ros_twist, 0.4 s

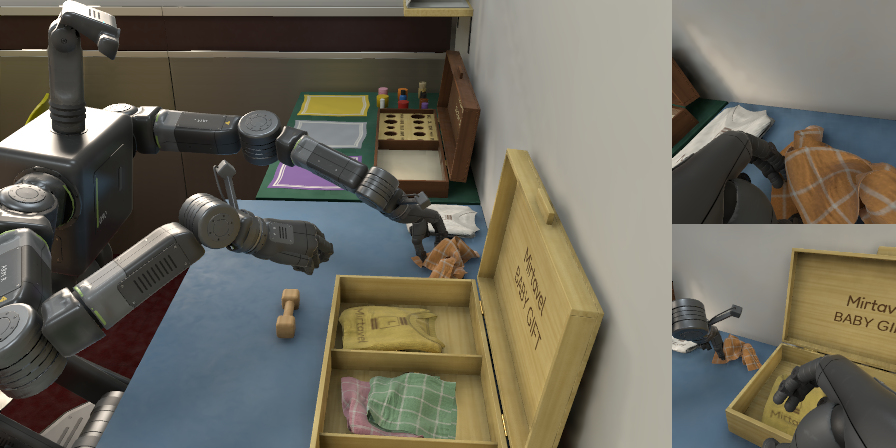R 528 -204 986, 7 57 -82, 98 9 15, 34, tips 15 22 124, 24 71 126, 6 71 126, -10 40 66, -21 39 59. L 772 111 816, 23 -11 -97, -65 -76 -7, 33, tips 15 -23 124, 24 -71 125, 6 -71 125, -10 -40 66, -21 -39 59. Base. Camera 673 -1162 1561, -8 88 -47, 100 8 -1

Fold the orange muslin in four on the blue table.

right_twist: {linear: {x: 0.002, y: -0.001, z: 0.000}, angular: {x: 0.00, y: 0.00, z: 0.00}}
right_gripper: {position: 0.034}
right_thumb: {thumb_x: 0.000, thumb_y: 0.000, thumb_z: 0.000}
right_index: {index_x: 0.000, index_y: 0.000, index_z: 0.000}
right_middle: {middle_x: 0.000, middle_y: 0.000, middle_z: 0.000}
right_ring: {ring_x: 0.000, ring_y: 0.000, ring_z: 0.000}
right_little: {little_x: 0.000, little_y: 0.000, little_z: 0.000}
left_twist: {linear: {x: -0.002, y: 0.002, z: 0.006}, angular: {x: 0.00, y: 0.00, z: 0.00}}
left_gripper: {position: 0.034}
left_thumb: {thumb_x: 0.000, thumb_y: 0.000, thumb_z: 0.000}
left_index: {index_x: 0.000, index_y: 0.000, index_z: 0.000}
left_middle: {middle_x: 0.000, middle_y: 0.000, middle_z: 0.000}
left_ring: {ring_x: 0.000, ring_y: 0.000, ring_z: 0.000}
left_little: {little_x: 0.000, little_y: 0.000, little_z: 0.000}
cmd_vel: {linear: {x: 0.000, y: 0.000}, angular: {z: 0.000}}
